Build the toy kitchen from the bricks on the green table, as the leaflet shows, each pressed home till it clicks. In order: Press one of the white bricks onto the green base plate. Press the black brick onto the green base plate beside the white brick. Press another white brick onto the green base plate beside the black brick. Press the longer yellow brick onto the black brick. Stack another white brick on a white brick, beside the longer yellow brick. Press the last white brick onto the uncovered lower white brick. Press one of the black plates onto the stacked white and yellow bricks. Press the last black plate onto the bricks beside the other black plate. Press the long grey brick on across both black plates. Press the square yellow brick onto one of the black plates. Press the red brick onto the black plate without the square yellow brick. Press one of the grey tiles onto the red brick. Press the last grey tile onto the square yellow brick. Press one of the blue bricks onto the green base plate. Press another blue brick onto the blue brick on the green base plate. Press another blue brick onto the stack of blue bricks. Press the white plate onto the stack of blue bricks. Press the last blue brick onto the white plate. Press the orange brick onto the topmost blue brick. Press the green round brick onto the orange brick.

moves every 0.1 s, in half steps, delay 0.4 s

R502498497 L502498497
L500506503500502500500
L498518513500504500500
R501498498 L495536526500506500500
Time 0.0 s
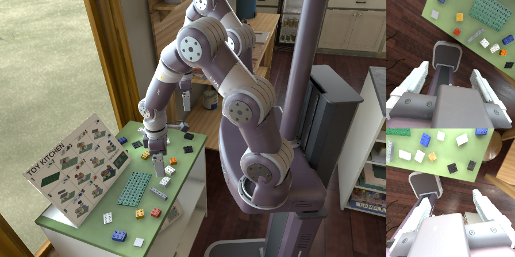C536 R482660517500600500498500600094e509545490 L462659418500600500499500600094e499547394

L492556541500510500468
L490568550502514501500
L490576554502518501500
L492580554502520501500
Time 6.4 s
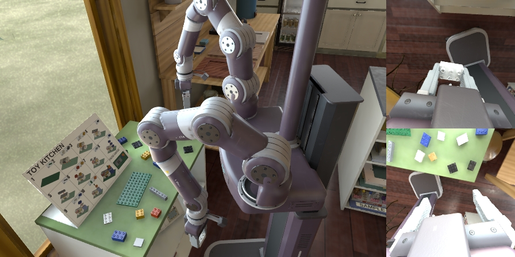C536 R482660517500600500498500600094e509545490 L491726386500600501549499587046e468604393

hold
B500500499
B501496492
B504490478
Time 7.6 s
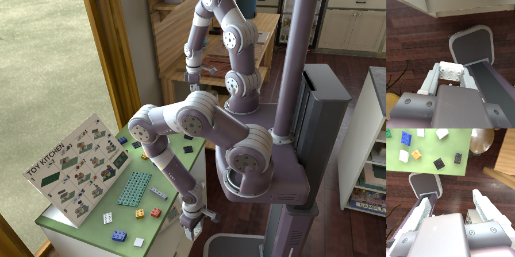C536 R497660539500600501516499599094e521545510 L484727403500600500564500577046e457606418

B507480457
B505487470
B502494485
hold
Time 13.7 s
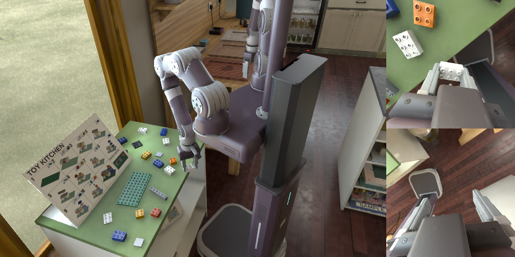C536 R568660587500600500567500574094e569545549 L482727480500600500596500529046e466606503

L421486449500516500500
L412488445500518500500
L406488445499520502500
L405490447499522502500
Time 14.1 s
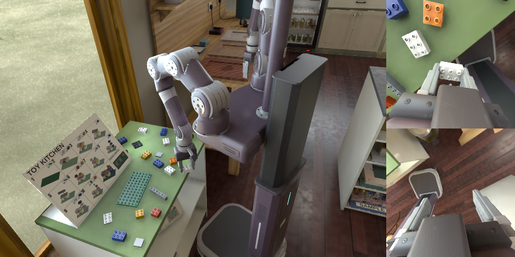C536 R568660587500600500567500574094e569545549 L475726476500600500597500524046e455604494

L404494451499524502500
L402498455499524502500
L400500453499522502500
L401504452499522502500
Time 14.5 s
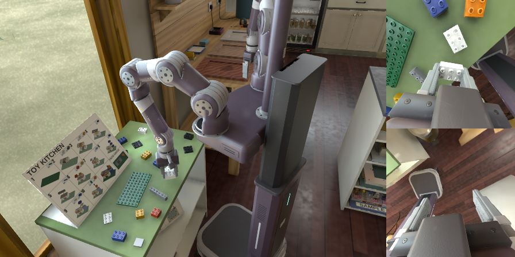C536 R568660587500600500567500574094e569545549 L454724464501600501600499509046e438598469

L406508453499520502500
L422510457499516502500
Re501500498 L438508466500512500500e477514468
L449508472502510501500e477514473
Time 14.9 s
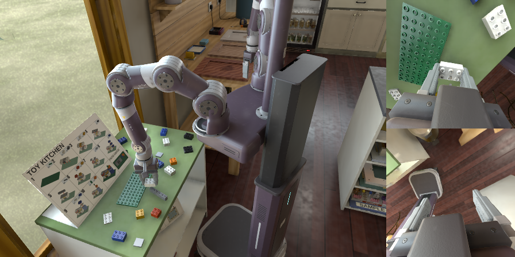C536 R568660587500600500567500574094e569545549 L433724453501600500600499491046e433597453

L459510475500508503500e489516477
L468510479500506503500e495516484
L482504487500504500500
hold
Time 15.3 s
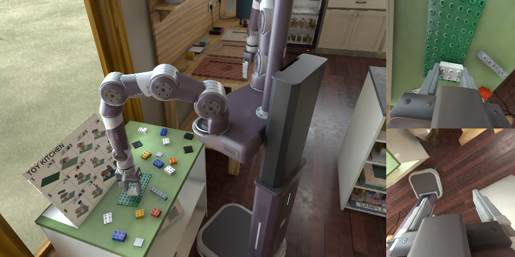C536 R568660587500600501567500574094e569545548 L419726446501600500598499482046e430599446

hold
hold
hold
hold
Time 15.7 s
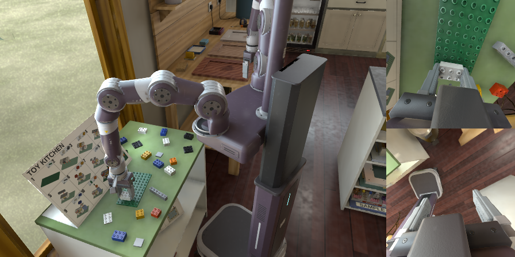C536 R568660587500600501567499574094e569545548 L413728442501600500598499478046e428602442

hold
hold
hold
L503498502
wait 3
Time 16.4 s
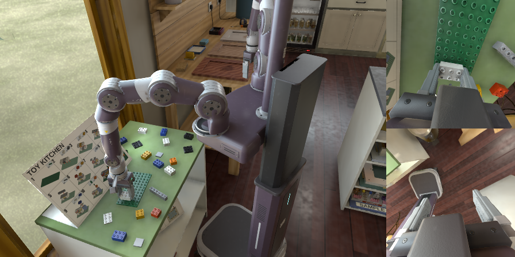C536 R568660587500600500567499574094e569545548 L413728443501600500598499478046e428602442

L501502498500502503500
L500508497499502504500
L501510498
L501512498
L504520498
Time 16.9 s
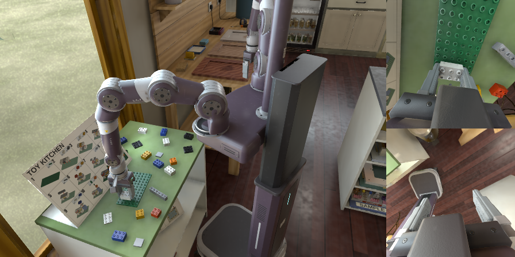C536 R568660587500600500567499574094e569545548 L413728443501600500598499478046e428602443

L506526499
L506526499
hold
L504514498
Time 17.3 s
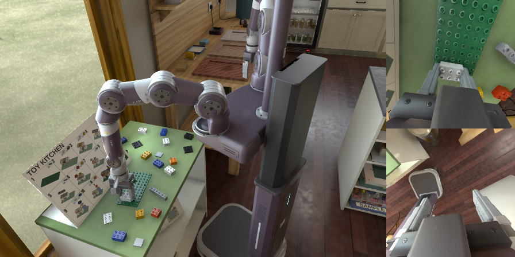C536 R568660587500600500567500574094e569545548 L413731443499600500597501477046e427605443

L503504500
L503502500
hold
hold
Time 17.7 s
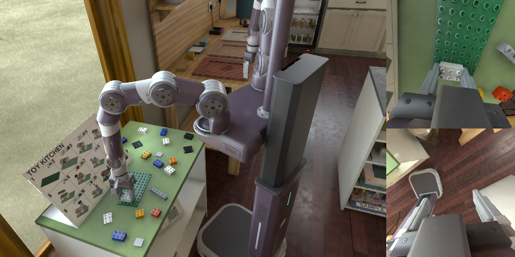C536 R569660587500600500567500574094e569545549 L413731443499600499597501477046e427605443

hold
L501502498500500500511
hold
hold
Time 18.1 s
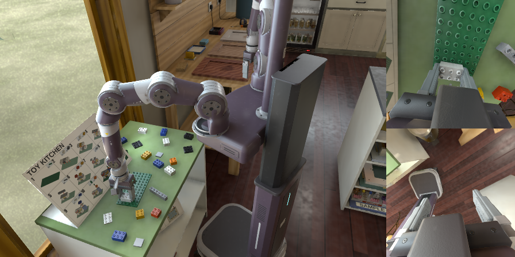C536 R568660587500600500567499574094e569545548 L413731443499600500597501477046e427605443

hold
L503494500
L503480500
L502466501
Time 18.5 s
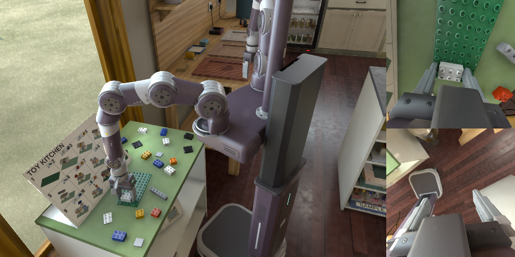C536 R568660587500600500567500574094e569545548 L413732443499600500597501477057e427606443

L507470508
L516480519
L528484543500502500500
L543484567500502500505
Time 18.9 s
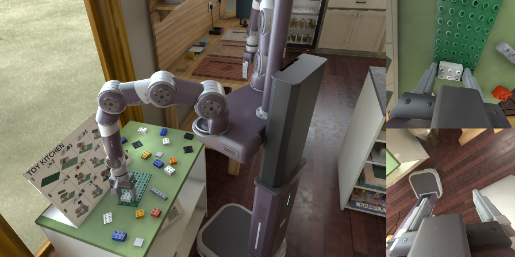C536 R568660587500600500567499574094e569545548 L413729443499600500597501477057e428602443

Re499500502 L552484581500504500500e531484573
Re499500502 L558486590498506499500e548488580
Re499500502 L561486592498506499500e554490582
Re499500502 L562488591498506499500e552490581
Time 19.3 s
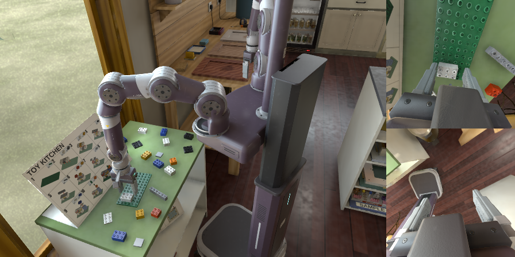C536 R568660587500600501567499574094e569545548 L417724450499600500597501476058e430597451

Re498500503 L561492590500508500500e552494581
Re499500504 L561496590500508500500e553498579
Re499500504 L561498592500508500500e559502578
L561500592500508500500e557504577
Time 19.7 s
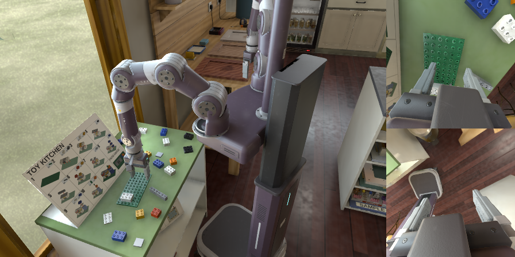C536 R568660587500600500567499574094e569545548 L428722467499600500596501473062e438595464

Re499498504 L561504592500508500500e561508572
L561506590500508500500e564512568
L561506590500508500500
L561506592500508500500
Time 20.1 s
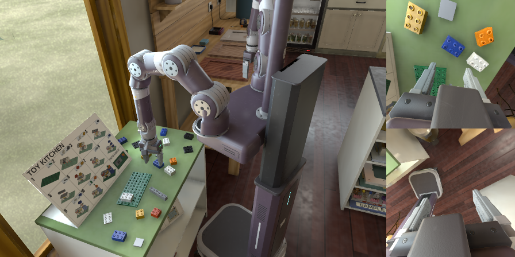C536 R568660587500600500567500574094e569544549 L443721490500600500594500467062e453594486

L561506592501508498500
L561508590501506498500
L559506591503506500500
L558504593503506500500
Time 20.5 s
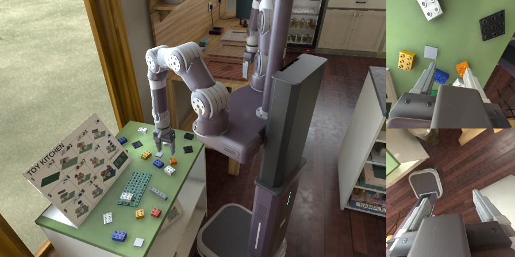C536 R568660587500600500567500574094e569544549 L456722510499600499592500461062e467597500

L555504588
L551504580501502498500
L539504561
L526502539
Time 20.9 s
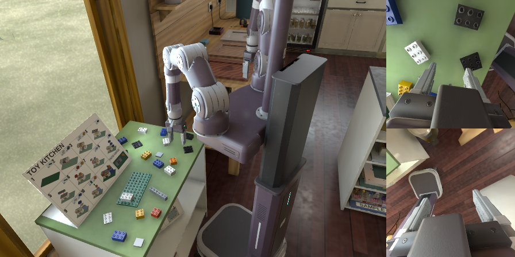C536 R568660587500600500567500574094e569544549 L468724527499600499590500457062e477600508

L513500520
hold
L500500497
hold
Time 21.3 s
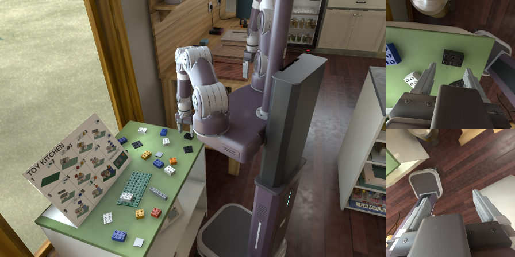C536 R568660587500600500567500574094e569544549 L479725544499600499590500455062e487605514

hold
hold
hold
L498498496
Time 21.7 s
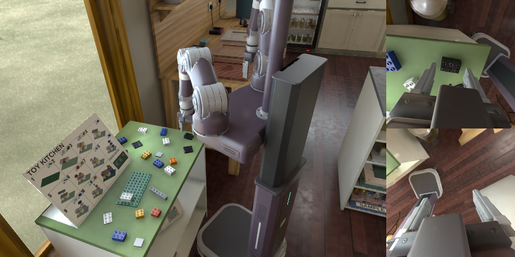C536 R568660587500600500567500574094e569544549 L480725547500600499590500456062e488606515

hold
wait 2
L502512497500502500500
L502524497500504500500
L501524498
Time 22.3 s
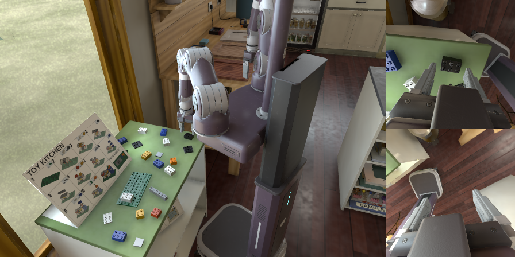C536 R568660587500600500567500574094e569544549 L480725547500600500590500456062e488606515

L500520497
L500516497
L500514500
L500508500
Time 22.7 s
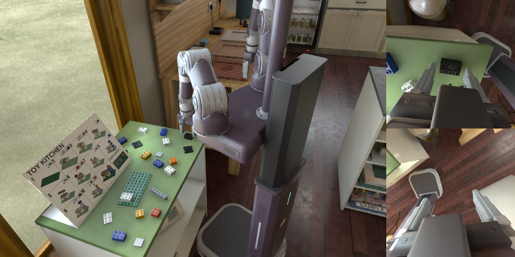C536 R568660587500600500567500574094e569544549 L480729547500600499589500454062e488609515

L500504497
hold
L501498498503500500460
L501498498503500500460
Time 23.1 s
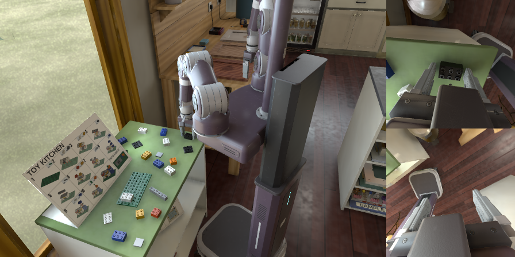C536 R568660587500600500567500574094e569544549 L480733547500600499589500454062e488613516

L500498497500500500460
L500498497500500500490
L500494497500500500490
L496488495500500500490
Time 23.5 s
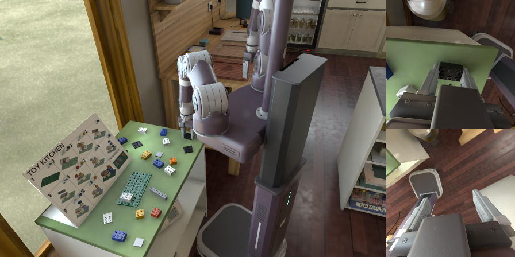C536 R568660587500600500567500574094e569544549 L480733547500600500589500454046e488613516

L487484480
L474484458
L460482440
L449482425
L441482414
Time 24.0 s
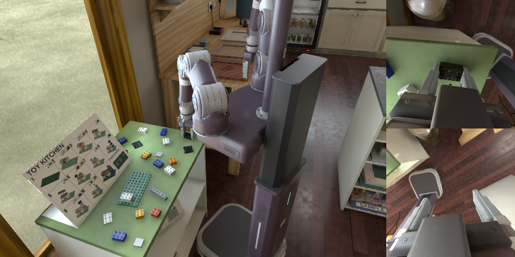C536 R568660587500600500567500574094e569544549 L480732546500600500589500454046e487612516

L441482412499498502500
L439484410499494502500
L441488412498492499500
L439490410498492499500
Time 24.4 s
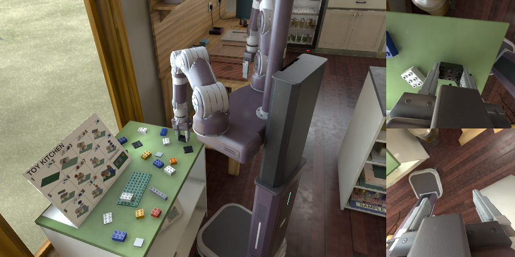C536 R568660587500600500567500574094e569544549 L471728535500600501589500454046e480605511

L439492410499490502500
L439494410499488502500
L442496410499488502500
L441496412500488500500
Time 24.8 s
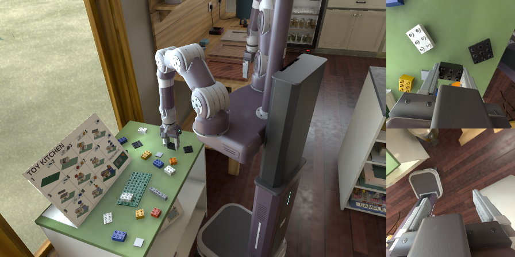C536 R568660587500600500567500574094e569544549 L456725513501600500591500458046e463599498

L439498410500488500500
L439498410500490500500
Re499500502 L442498410500490500500e463504418
L442500410500490500500
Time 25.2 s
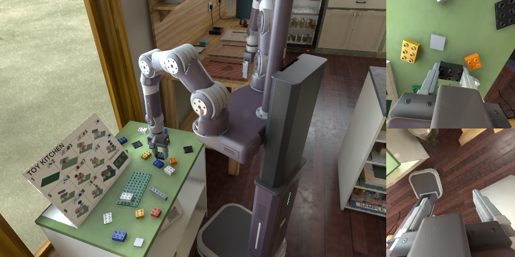C536 R568660587500600500567500574094e569544549 L443724494500600500594500466046e451597484

L443500408499492502500
L444502411499494502500
L447502416
L456500428
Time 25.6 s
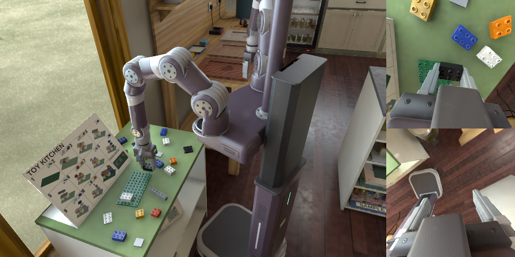C536 R568660587500600500567500574094e569544549 L432723477500600500596500472046e444597471

L469500447
L481500469
hold
L500498497
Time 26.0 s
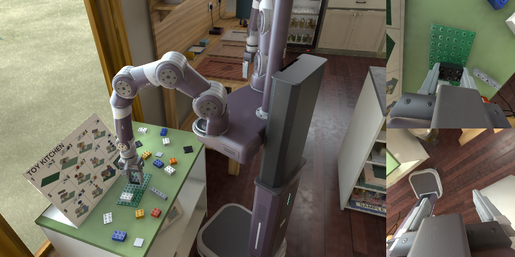C536 R568660587500600500567500574094e569544549 L420724458500600501597500477046e438599455

hold
hold
hold
hold
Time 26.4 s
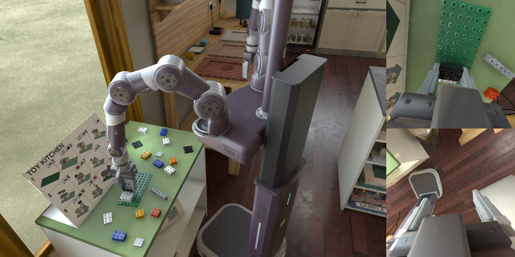C536 R568660587500600500567500574094e569544549 L415724451500600500597500477046e436600449

L504498501
hold
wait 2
L501506498
L500514497
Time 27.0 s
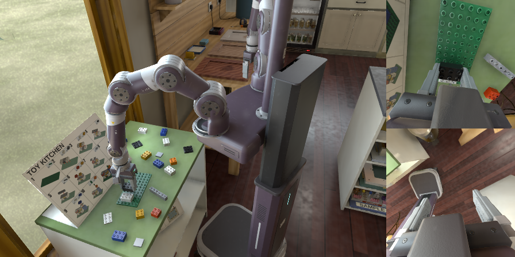C536 R568660587500600500567500574094e569544549 L415724451500600500597500477046e436600449

L500516497499500502500
L500514497
L501514498
L500512497
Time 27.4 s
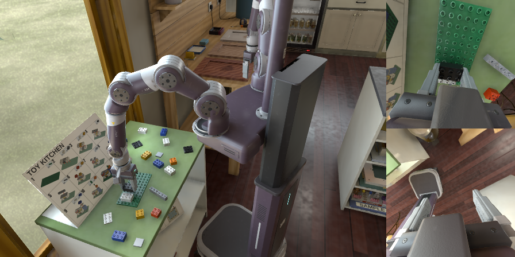C536 R568660587500600500567500574094e569544549 L415726451500600500597500477046e436602449

L500512497
L501514498
L503518500
L506526499
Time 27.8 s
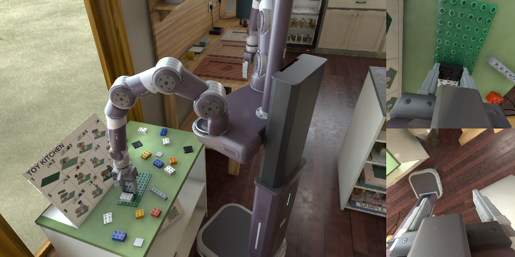C536 R568660587500600500567500574094e569544549 L415729451499600499597500477046e435605449

L506526499
hold
L503516500
L503504500
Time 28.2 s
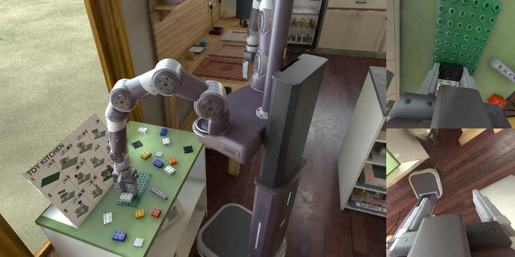C536 R569660587500600500567500574094e569544549 L415731450500600499597500477046e435607449

L503502500
hold
hold
hold
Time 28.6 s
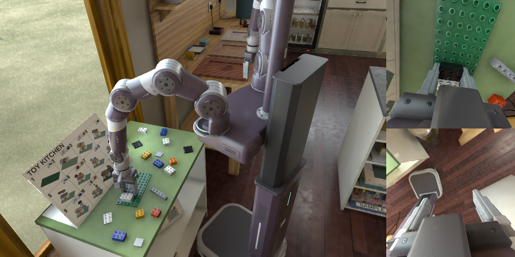C536 R568660587500600500567500574094e569545549 L415731450500600499597500477046e435607449

hold
L501502498502500501511
hold
hold
